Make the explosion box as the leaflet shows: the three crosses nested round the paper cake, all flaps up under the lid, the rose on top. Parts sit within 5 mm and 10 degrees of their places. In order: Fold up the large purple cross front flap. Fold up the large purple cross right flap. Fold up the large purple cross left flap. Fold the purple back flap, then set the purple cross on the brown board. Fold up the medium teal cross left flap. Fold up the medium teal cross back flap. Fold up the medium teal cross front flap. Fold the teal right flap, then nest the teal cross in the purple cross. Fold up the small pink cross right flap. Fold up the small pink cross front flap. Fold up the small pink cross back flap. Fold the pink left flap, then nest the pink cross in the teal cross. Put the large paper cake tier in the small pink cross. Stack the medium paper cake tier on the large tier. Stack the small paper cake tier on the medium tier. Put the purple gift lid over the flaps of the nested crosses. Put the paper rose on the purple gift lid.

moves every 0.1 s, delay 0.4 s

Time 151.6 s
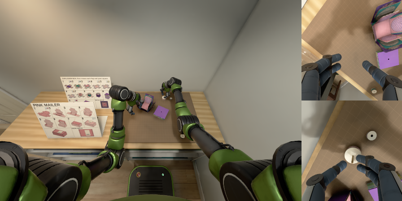C552 R530688414496600505564507423020t500481646i512518646m488518647e549632311 L472650348500600500577500564045t500532646i512470646m488470647e447655275 E500552

hold
Rt500506499m500494499
Rt500506499i500495500m500494499
Rt500505500i500495500m500494500
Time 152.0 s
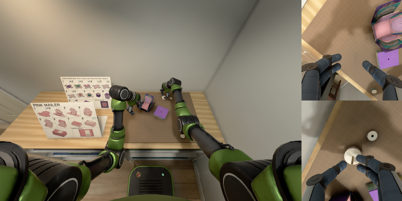C552 R530689414496600505564507423020t500481646i512518646m488518647e549632311 L472650348500600500577500564045t500532646i512470646m488470647e447655275 E500552

Rt500504500i500495500
Rt500504500i500495500m500495500
Rt500504500i500495500m500496500
Rt500501499i500499499m500498499
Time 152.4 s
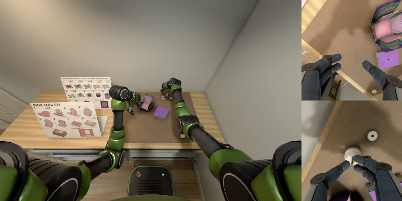C552 R530689414496600505564507423005t500489645i512512647m488510646e549632311 L472650348500600500577500564045t500532646i512470646m488470647e447655275 E500552

Rt500503498i500497498m500497498
hold
Rt500504499m500498499
Ri500497499
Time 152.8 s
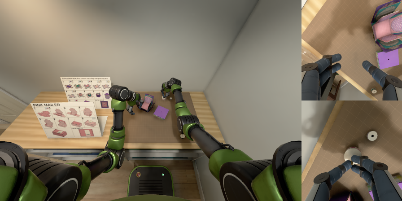C552 R530689414496600505564507423000t500493646i512507647m488505647e549632311 L472650348500600500577500564045t500532646i512470646m488470647e447655275 E500552

hold
hold
hold
R500499498i500496499
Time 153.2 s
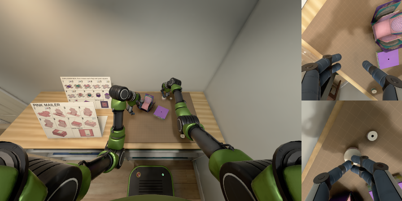C552 R530689414496600505564507423000t500493645i512507646m488504645e549632311 L472650348500600500577500564045t500532646i512470646m488470647e447655275 E500552

hold
hold
hold
R500495499
R497488498500499500500
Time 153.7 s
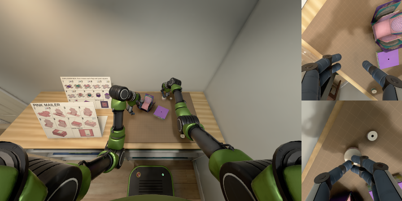C552 R530689414496600505564507423000t500494645i512507646m488504646e549632311 L472650348500600500577500564045t500532646i512470646m488470647e447655275 E500552

R485468495500491500500
R470448492500482500500
R457436489500469500500
R451436485500460499500
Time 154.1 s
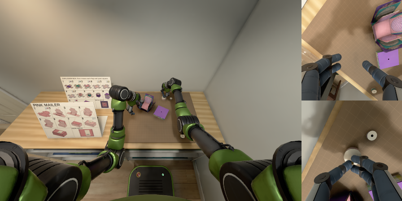C552 R530688413496600505564507423000t500494645i512507647m488504646e549633310 L472650348500600500577500564045t500532646i512470646m488470647e447655275 E500552

R451449480500451499500
R451463474499447500500
R446480464499446501500
R441491455499449501500
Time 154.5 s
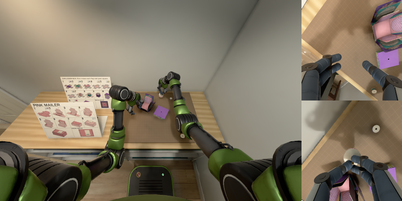C552 R520672411495600504580507440000t500494645i512507647m488504646e546631312 L472650348500600500577500564045t500532646i512470646m488470647e447655275 E500552

R438501450499456501500
R443505452499466501500
R460505466499479501500
hold
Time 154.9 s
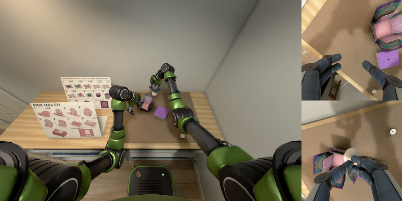C552 R503661402494600501600506495000t500494645i512507647m488504646e540624317 L472651348500600500577500564045t500532646i512470646m488470647e447655275 E500552

hold
hold
R501500499500500501500
hold
